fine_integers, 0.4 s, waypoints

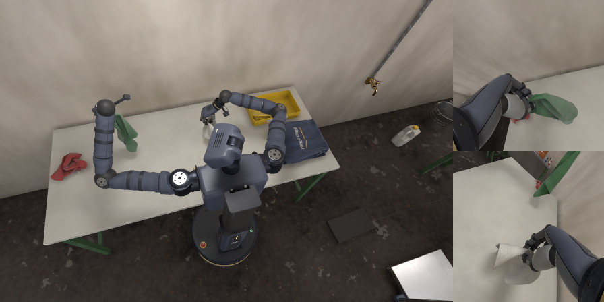R 489 -3 997, 0 0 -100, 6 100 0, 5, tips 16 39 123, 21 58 125, 5 59 125, -13 54 121, -28 56 109. L 483 493 1214, 8 4 -100, -88 -46 -9, 1, tips 18 -41 123, 21 -60 126, 4 -56 124, -13 -52 122, -27 -55 109. Base. Camera -368 184 2170, 47 -18 -87, -28 -96 5
48913,-267,99668,-902,-31371,35,468,1571,3880,12294,2147,5830,12509,456,5866,12483,-1262,5399,12128,-2808,5569,10944,48332,49287,121366,-26205,15927,-675,127,1811,-4130,12254,2083,-5955,12571,395,-5558,12420,-1266,-5230,12166,-2715,-5460,10935,0,0,0

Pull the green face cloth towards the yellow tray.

49755,-1193,101115,-4751,-31017,28,24,1699,5083,11859,2077,4974,12214,421,5478,12302,-1262,5299,12128,-2801,5564,10945,47517,45825,121328,-24217,18979,-871,0,1702,-5197,11832,2040,-4878,12188,433,-5260,12326,-1266,-5224,12168,-2712,-5455,10935,13,1,6
